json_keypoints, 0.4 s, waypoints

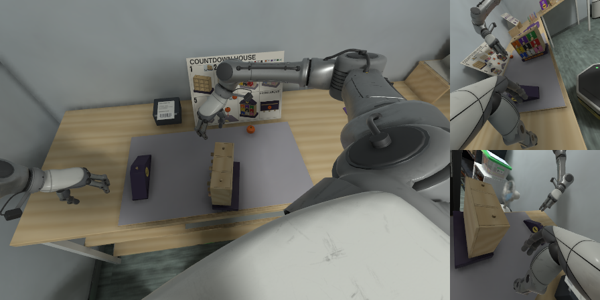R 576 -287 142, -1 -1 -100, -3 100 -1, 60, tips 12 13 134, 26 89 135, 7 89 135, -11 43 71. L 573 176 124, 0 0 -100, 1 100 0, 74, tips 11 -6 134, 26 -96 136, 7 -96 136, -11 -43 71. Base. Head -33 55. Camera 117 -40 758, 47 -31 -82, -55 -84 0
{"right": {"points": [576.5, -286.0, 261.5, 577.0, -326.8, 141.8, 574.3, -246.9, 141.3], "thumb": [12.4, 12.6, 134.0], "index": [25.9, 88.9, 135.4], "middle": [7.2, 88.7, 135.5], "ring": [-10.6, 43.3, 71.0]}, "left": {"points": [572.9, 176.0, 243.8, 573.3, 223.4, 123.9, 572.2, 128.9, 123.7], "thumb": [11.2, -5.7, 134.2], "index": [25.9, -96.4, 135.6], "middle": [7.0, -96.3, 135.8], "ring": [-10.7, -43.3, 71.2]}, "base": [0.0, 0.0, 0.000], "head": [-0.582, 0.962]}

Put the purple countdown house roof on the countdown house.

{"right": {"points": [575.6, -284.6, 262.1, 576.4, -325.4, 142.4, 573.6, -245.4, 141.9], "index": [25.9, 88.7, 135.4], "middle": [7.2, 89.3, 135.5], "ring": [-10.6, 43.2, 71.1]}, "left": {"points": [621.3, 19.5, 226.4, 641.3, 62.3, 106.4, 601.1, -23.0, 106.4], "thumb": [11.4, -5.9, 134.2], "index": [25.8, -95.8, 135.6], "ring": [-10.6, -43.3, 71.4]}, "base": [-0.1, 0.0, 0.000]}
